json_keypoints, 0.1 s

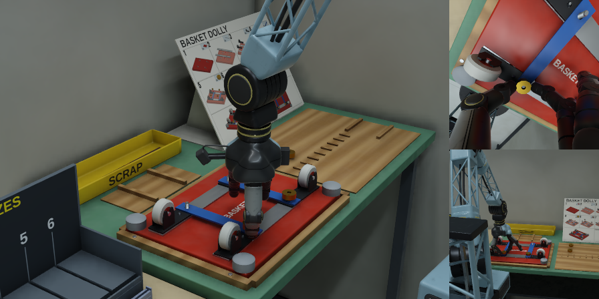R 576 77 57, 5 -5 -100, 66 -75 7, 26, tips 0 -26 176, 30 104 173, 0 23 178, -30 98 175. Base. Camera -117 961 695, 60 -69 -40, -76 -66 1
{"arm": {"points": [570.6, 83.3, 176.7, 561.1, 94.3, 55.4, 591.4, 59.8, 58.6], "thumb": [0.0, -26.2, 175.8], "index": [30.3, 104.3, 172.5], "middle": [0.0, 23.2, 177.9], "ring": [-30.3, 98.4, 174.9]}, "base": [0.0, 0.0, 0.000]}

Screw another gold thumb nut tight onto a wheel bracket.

{"arm": {"points": [570.7, 83.5, 179.6, 561.2, 94.5, 58.3, 591.4, 59.9, 61.5], "thumb": [0.0, -26.2, 174.8], "index": [30.3, 104.4, 172.4], "middle": [0.0, 24.2, 176.9], "ring": [-30.3, 99.2, 174.5]}, "base": [0.1, 0.0, 0.000]}
